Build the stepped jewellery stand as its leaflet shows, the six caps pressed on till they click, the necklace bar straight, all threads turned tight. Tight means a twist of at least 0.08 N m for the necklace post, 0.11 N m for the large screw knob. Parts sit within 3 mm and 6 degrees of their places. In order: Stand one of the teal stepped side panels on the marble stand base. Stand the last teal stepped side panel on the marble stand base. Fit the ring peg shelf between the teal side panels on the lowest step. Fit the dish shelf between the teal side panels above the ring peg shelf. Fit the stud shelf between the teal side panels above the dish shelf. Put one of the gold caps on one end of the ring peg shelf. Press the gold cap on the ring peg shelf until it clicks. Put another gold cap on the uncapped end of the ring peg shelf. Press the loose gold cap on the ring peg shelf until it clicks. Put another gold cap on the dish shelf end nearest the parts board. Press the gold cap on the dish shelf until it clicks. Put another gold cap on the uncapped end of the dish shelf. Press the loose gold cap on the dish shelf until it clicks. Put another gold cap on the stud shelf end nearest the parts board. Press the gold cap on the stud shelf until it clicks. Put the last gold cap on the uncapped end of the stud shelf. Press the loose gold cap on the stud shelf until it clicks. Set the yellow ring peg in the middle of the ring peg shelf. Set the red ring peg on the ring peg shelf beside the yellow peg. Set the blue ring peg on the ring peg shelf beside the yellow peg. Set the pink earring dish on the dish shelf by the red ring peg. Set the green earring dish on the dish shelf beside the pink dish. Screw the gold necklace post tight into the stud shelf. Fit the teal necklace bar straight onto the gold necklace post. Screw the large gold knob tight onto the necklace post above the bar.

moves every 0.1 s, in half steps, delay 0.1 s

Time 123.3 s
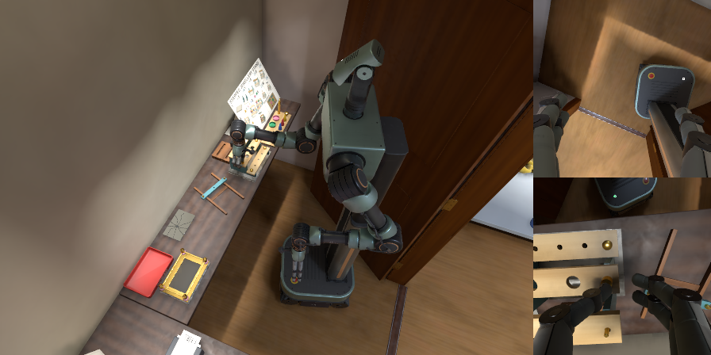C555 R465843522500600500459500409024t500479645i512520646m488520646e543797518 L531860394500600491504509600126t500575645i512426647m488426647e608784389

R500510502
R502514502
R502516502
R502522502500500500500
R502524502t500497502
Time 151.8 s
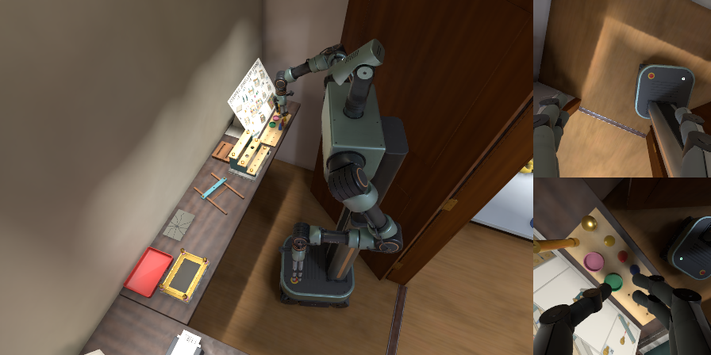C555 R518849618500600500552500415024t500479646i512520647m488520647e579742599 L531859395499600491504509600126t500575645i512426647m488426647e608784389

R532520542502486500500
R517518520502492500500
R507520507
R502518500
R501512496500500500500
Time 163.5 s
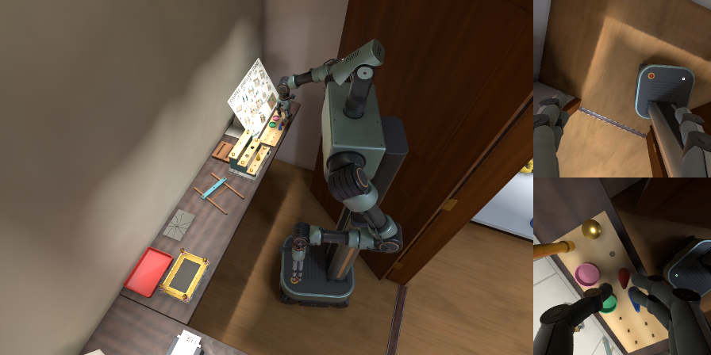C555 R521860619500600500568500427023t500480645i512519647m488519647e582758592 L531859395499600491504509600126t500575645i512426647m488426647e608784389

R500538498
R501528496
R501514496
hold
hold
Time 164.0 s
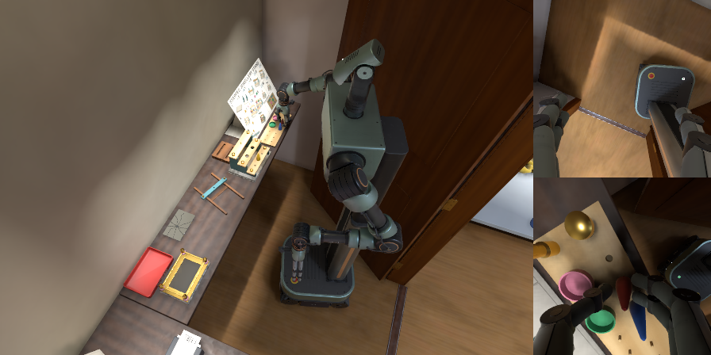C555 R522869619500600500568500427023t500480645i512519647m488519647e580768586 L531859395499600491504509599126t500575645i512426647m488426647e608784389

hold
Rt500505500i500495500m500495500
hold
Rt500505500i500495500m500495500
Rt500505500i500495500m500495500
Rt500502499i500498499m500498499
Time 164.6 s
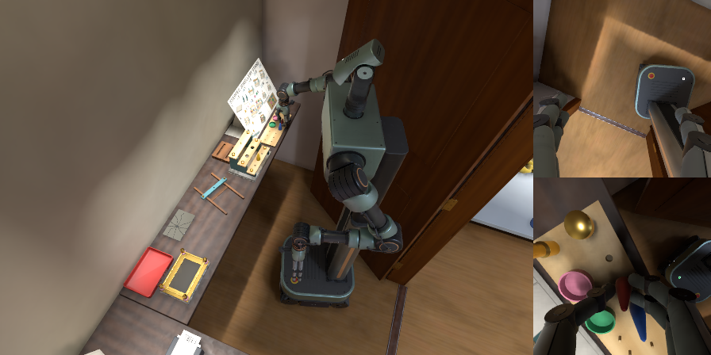C555 R521869619500600500568500427014t500484646i512515647m488515647e580768586 L531859395499600491504509599126t500575645i512426647m488426647e608784389

Rt500505498i500496498m500496498
Rt500508496i500494497m500494497
hold
R500490498t500508497
R500478498
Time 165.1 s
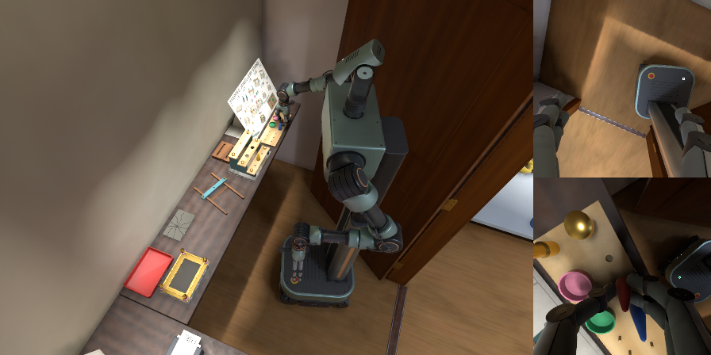C555 R521869619500600500568500427011t500486645i512514646m488514646e580768586 L531859395499600491504509599126t500575645i512426647m488426647e608784389

R500464498500500498500
R502452498499500494500i500494498
R501442490498502488500
R503432475498504484500
R504436457498508482500
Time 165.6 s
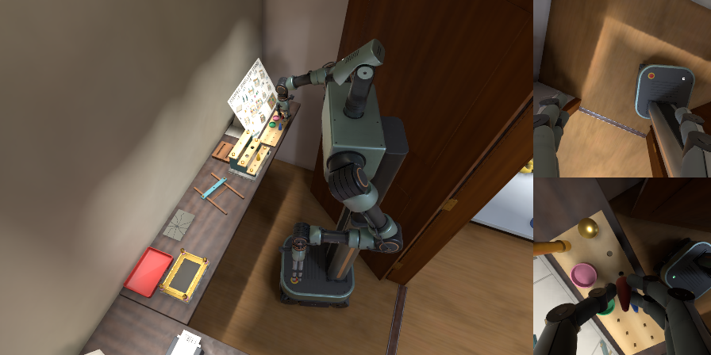C555 R521860618504600500568497426011t500486645i512514646m488514646e581760591 L531859395499600491504509599126t500575645i512426647m488426647e608784389

R504458441498512482500
R497472422498516486500
R483478405501520492500
R470480395502524498500
R456480395503524504500
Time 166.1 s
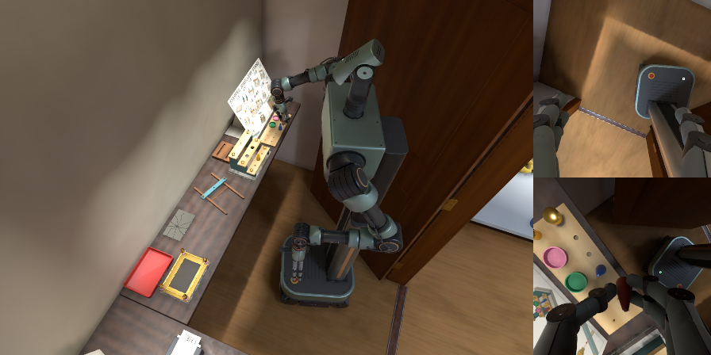C555 R520848598517598498555488417011t500486645i512514646m488514646e581755594 L531859395499600491504509599126t500575645i512426647m488426647e608784389

R450480398503524506500
R446482400503524506500
R446482402503524506500
R446480402503524508500
R446480400503524508500
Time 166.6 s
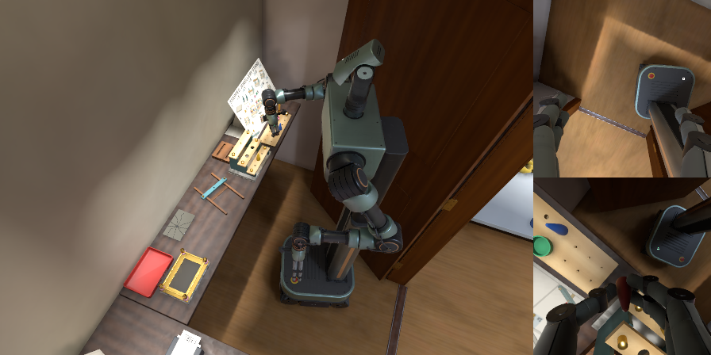C555 R506843572511599497536493407011t500486645i512514646m488514646e578775581 L531859395499600491504509599126t500575645i512426647m488426647e608784389

R444482401503524508500
R444482401503524508500
R446482400501526508500
R449488406501524506500
R454502413501522506500
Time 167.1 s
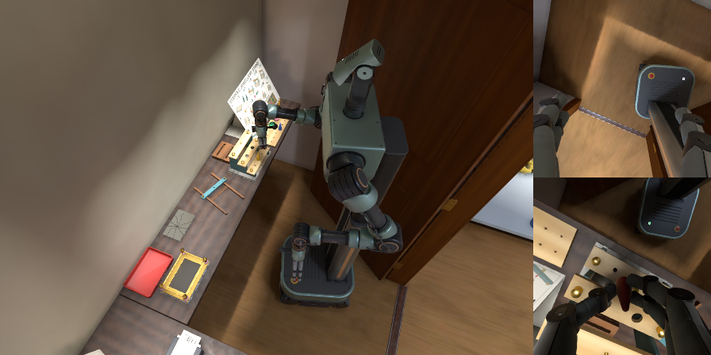C555 R490839546504600497514497401011t500486645i512514646m488514646e567795553 L531859394499600491504509599126t500575645i512426647m488426647e608784389

R462522430501516506500
R475542453501512504500
R486548474
R494540489500502502500
R499530496
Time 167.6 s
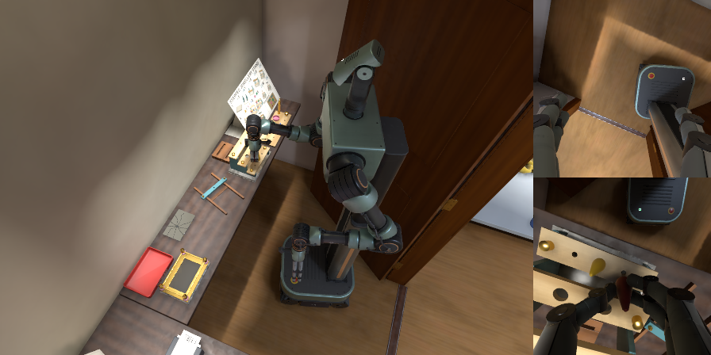C555 R483846532501600498502498400010t500486645i512514646m488514646e560800530 L531860394500600491504509600126t500575645i512426647m488426647e608784389

R504524499
R504518501
hold
hold
hold
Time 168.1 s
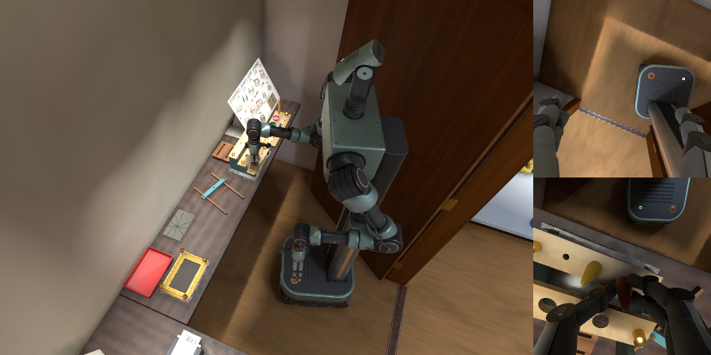C555 R482852532500600498502498400010t500486645i512514646m488514646e561801529 L531860394499600491504509600126t500575645i512426647m488426647e608784389

R502506500500502500500
R502514500
R504514499
R502512500498500500500
R502510500
R500508502
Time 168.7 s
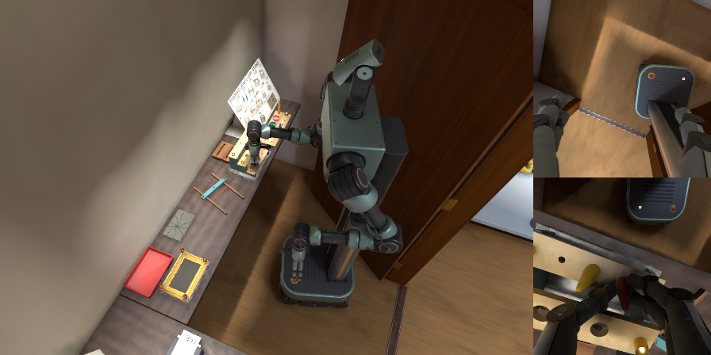C555 R483855532500600497501497400010t500486645i512514646m488514646e562801529 L531860394499600491504509600126t500575645i512426647m488426647e608784389

hold
R500500500
hold
hold
Rt500504499i500497499m500497499
Rt500499500i500499500m500499500
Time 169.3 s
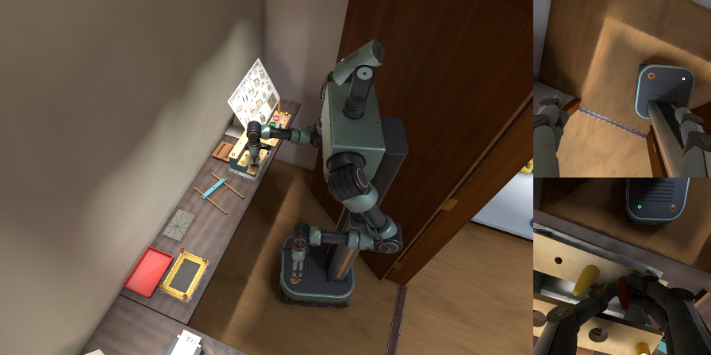C555 R483857532500600497501497400010t500486645i512514646m488514646e562801529 L531860394499600491504509600126t500575645i512426647m488426647e608784389

Rt500499500i500502500m500502500
Rt500497500i500503500m500503500
R502500500t500497500i500504500m500504500
hold
hold
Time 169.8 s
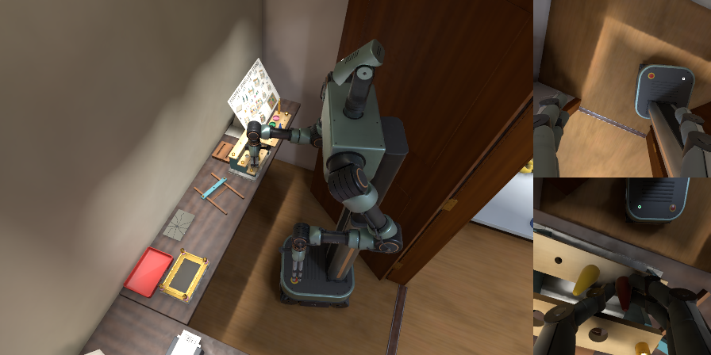C555 R483857532500600497501497400016t500483645i512516646m488516646e562801529 L531860394499600491504509600126t500575645i512426647m488426647e608784389

Rt500499500i500502500
R502490500t500499500m500501500
R502476500t500498500
R502458502499500504500m500501500
R504440501497500506500t500499500
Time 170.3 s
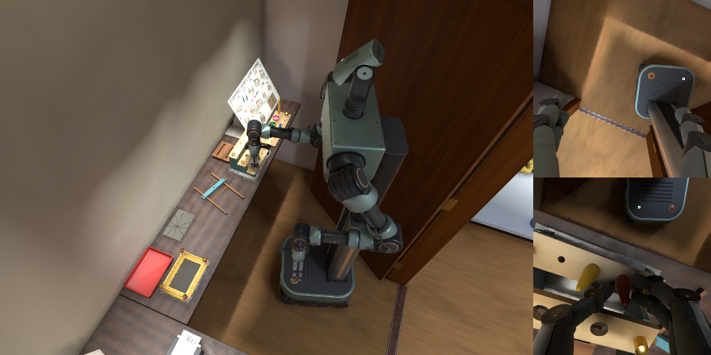C555 R483855532500600497501497400021t500480645i512519646m488518646e562801529 L531860394500600491504509600126t500575645i512426647m488426647e608784389

R511430505497500508500
R519426509497502506500
R531440518
R538466525502502498500
R546492540503504494500
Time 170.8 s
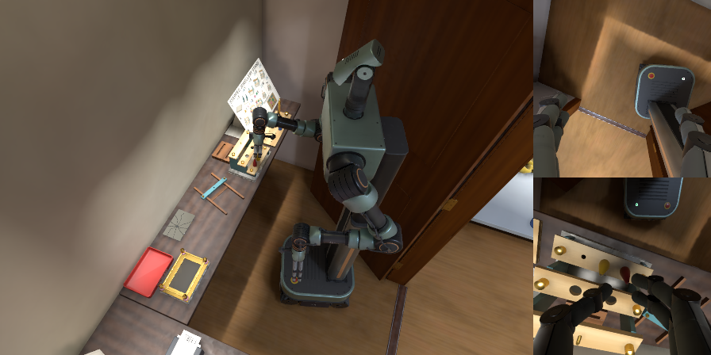C555 R487837535494600495500495400022t500479645i512519646m488519646e566800537 L531860394500600491504509600126t500575645i512426647m488426647e608784389

R553508561503506490500
R555516581503508490500
R547518595503508492500
R540518602501508494500
R537518606501508496500
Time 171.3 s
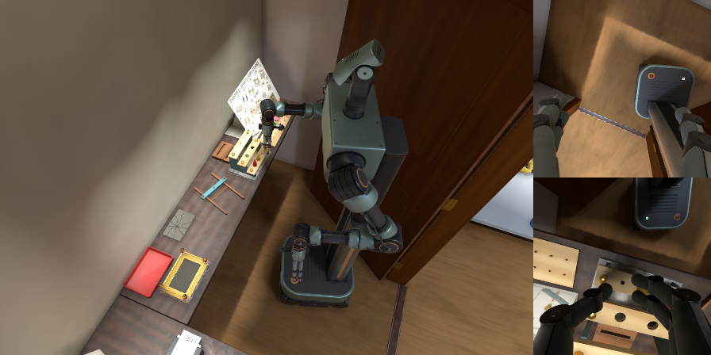C555 R500840554502600498494498400022t500479645i512519646m488519646e577790561 L531859394499600491504509600126t500575645i512426647m488426647e608784389

R532518603501508496500
R532518603499508496500
R532518603499508496500
R532518605501508496500
R532518605501508496500
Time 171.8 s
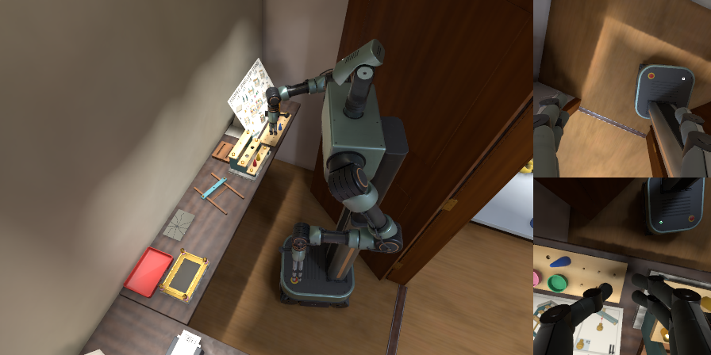C555 R509846582506600498487499401022t500479645i512519646m488519646e582766587 L531859395499600491504509600126t500575645i512426647m488426647e608784389

R534518602502508498500
R531520595502508502500
R527522583503506506500
R522522562503504508500
R514516530503502510500
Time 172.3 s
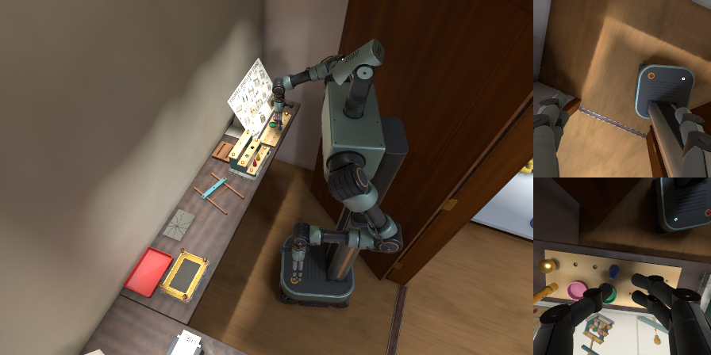C555 R517852607505600499480500402022t500479645i512519646m488519646e581753595 L531859395499600491504509599126t500575645i512426647m488426647e608784389

R505516509503502510500
R502518502
R502514498
R499506496
hold
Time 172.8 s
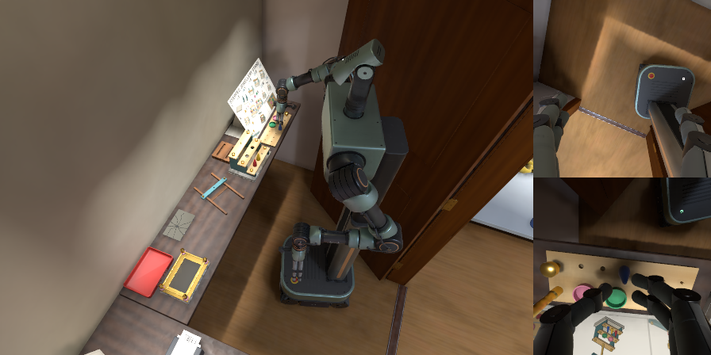C555 R518856610500600500479500402022t500479645i512519646m488519646e583754594 L531859395499600491504509600126t500575645i512426647m488426647e608784389

hold
hold
R502514498
R502534498
R502544498
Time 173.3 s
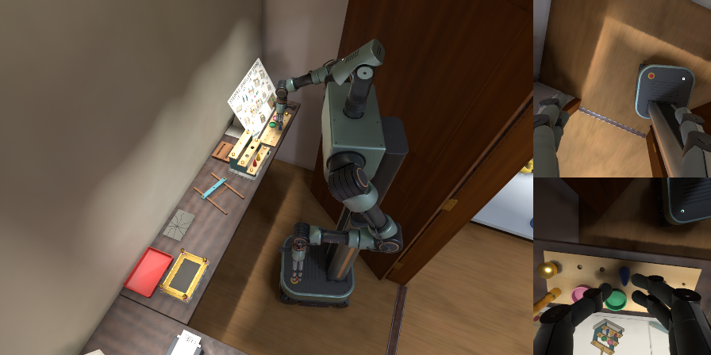C555 R518859610500600500479500402022t500479645i512519646m488519646e583757592 L531859395499600491504509599126t500575645i512426647m488426647e608784389

R502546498
R500538498
R500528498
R500512498
hold
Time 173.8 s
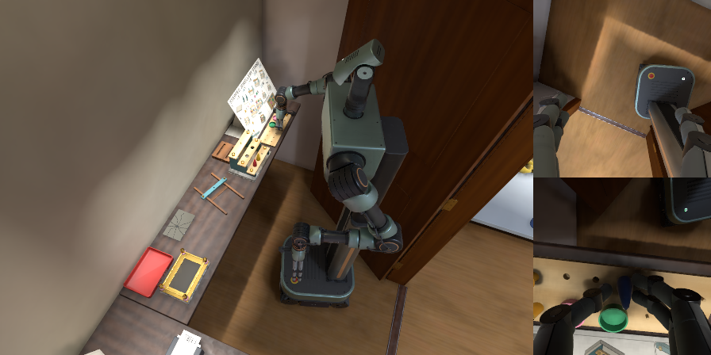C555 R518869610500600500479500402022t500479645i512519646m488519646e582769585 L531859395499600491504509600126t500575645i512426647m488426647e608784389

R502498498
hold
Rt500504500i500497500m500497500
Rt500505500i500496500m500496500
Ri500496500m500496500
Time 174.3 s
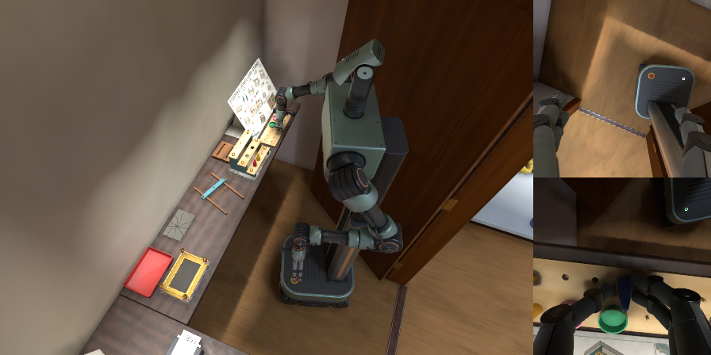C555 R518869610500600500479500402020t500481645i512518646m488518646e582770584 L531859395499600491504509599126t500575645i512426647m488426647e608784389

Rt500505500i500496500m500496500
Rt500504500i500496500m500496500
Rt500501500i500498500m500498500
Rt500503498i500498499m500498499
Rt500506497i500496498m500496498
Rt500509496i500494497m500495497
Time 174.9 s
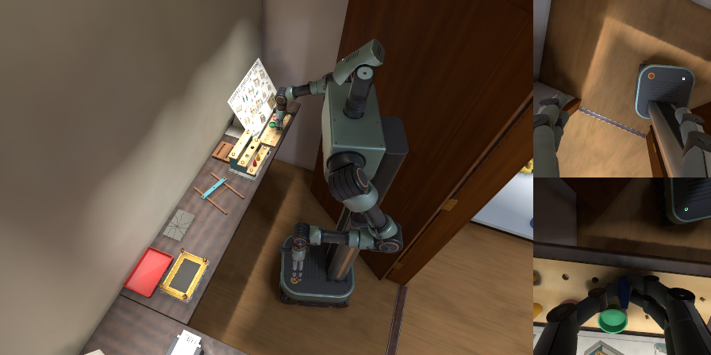C555 R518869610500600500479500402012t500485645i512515647m488514646e582770584 L531859395499600491504509600126t500575645i512426647m488426647e608784389

R500486498t500508497i500494498m500495498
R499472496m500495498
R498466488
R494464473500502500500
R487464445498506500500
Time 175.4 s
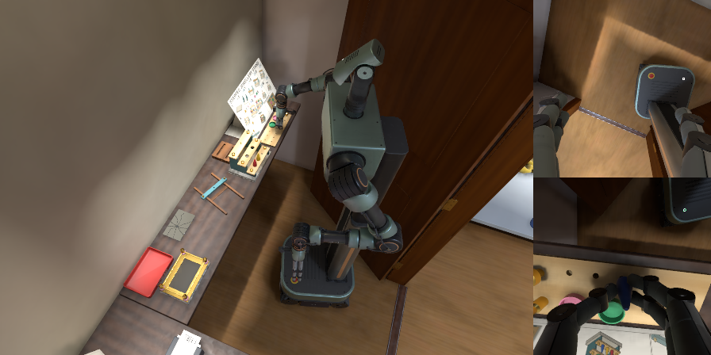C555 R518865609500600500479500402010t500486645i512514646m488514646e583766587 L531859395499600491504509599126t500575645i512426647m488426647e608784389

R479466420498508500500
R475470404498508500500
R474472397498510500500
R471470393498510500500
R471472393500510500500
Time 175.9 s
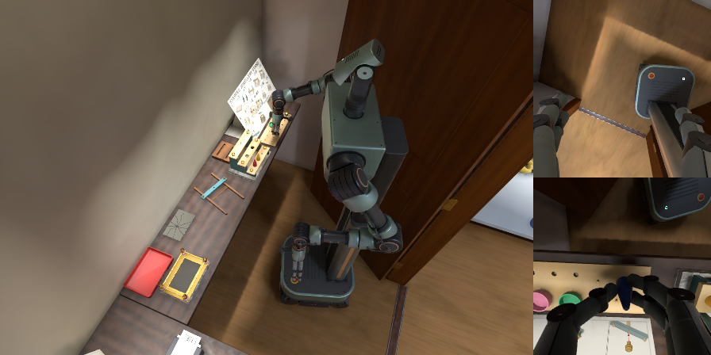C555 R513857589500600499472499404010t500486645i512514646m488514646e585766586 L531859395499600491504509599126t500575645i512426647m488426647e608784389

R472474395500510500500
R467474393498510500500
R459474403498510500500
R451476418498508500500
R445484439498506500500
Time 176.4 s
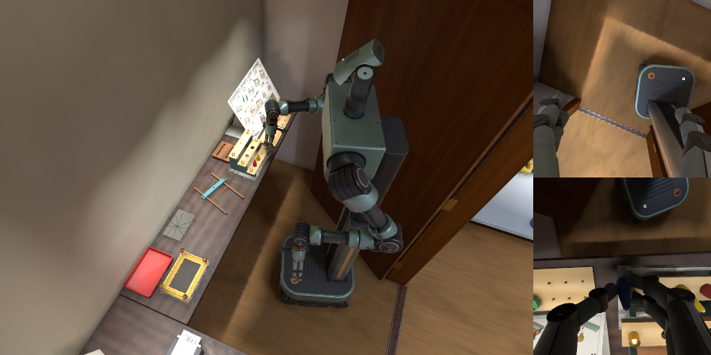C555 R504850562499600499463499407010t500486645i512514646m488514646e583784569 L531859394499600491504509599126t500575645i512426647m488426647e608784389

R447494463500504500500
R461504481
R481512491500502500500
R495518497
R502520500
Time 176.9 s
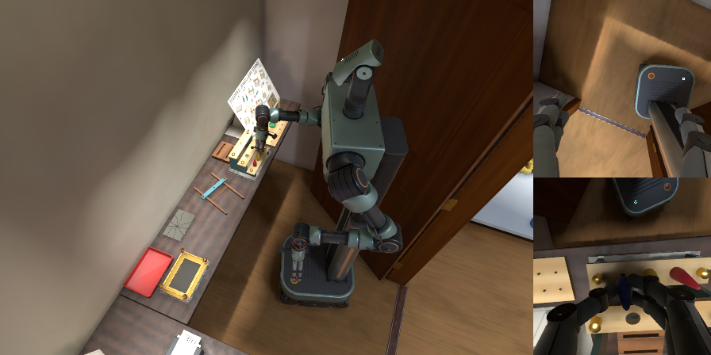C555 R492849552499600498460498408010t500486645i512514646m488514646e572794554 L531860394500600491504509600126t500575645i512426647m488426647e608784389

hold
R502504500
hold
hold
R500506500498500500500
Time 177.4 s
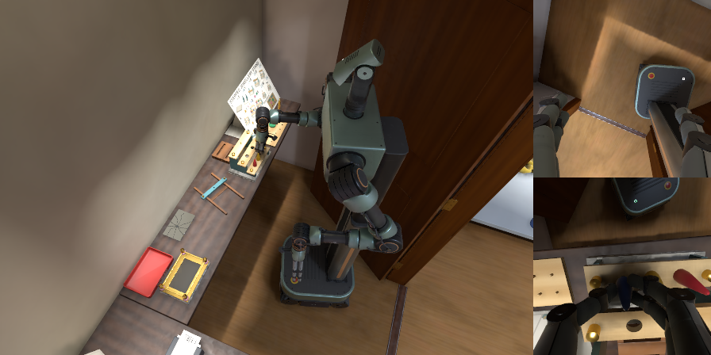C555 R492852552499600498459498409010t500486645i512514646m488514646e572795552 L531860394499600491504509600126t500575645i512426647m488426647e608784389

R500514502
R500516502498500502500
R500514500
R502512500500500500500
R502510498
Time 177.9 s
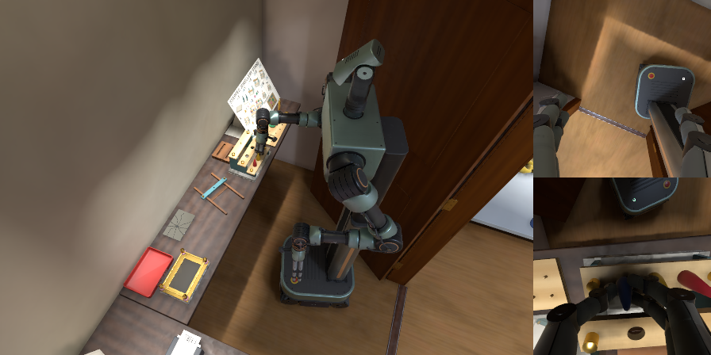C555 R492855552498600497460496409010t500487645i512514646m488514646e572795552 L531859394499600491504509600126t500575645i512426647m488426647e608784389

R502510500
hold
hold
hold
R502500500t500506498i500493498
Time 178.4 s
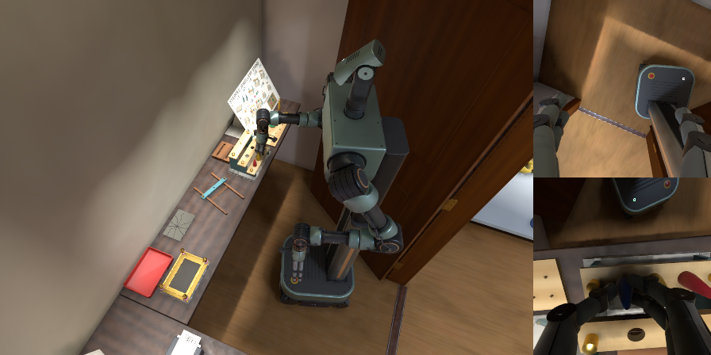C555 R492856552498600497460496409010t500487644i512514646m488514645e572795552 L531860394499600491504509600126t500575645i512426647m488426647e608784389

R502490500
R500482500
R500478500
hold
R502494498
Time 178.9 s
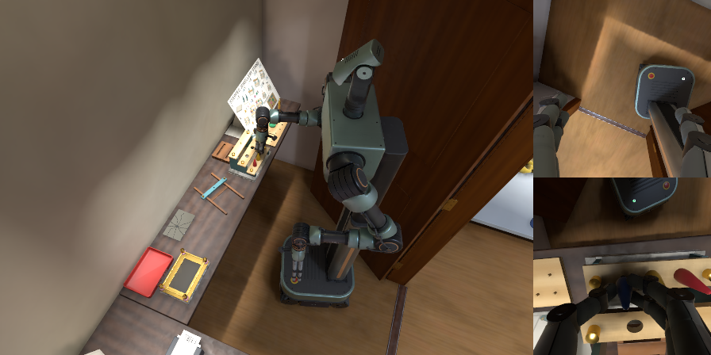C555 R492853552498600497460497409010t500486645i512514646m488514646e572795553 L531859395500600491504509600126t500575645i512426647m488426647e608784389

hold
hold
R502508500500500498500
R502516500498500498500
R502516500
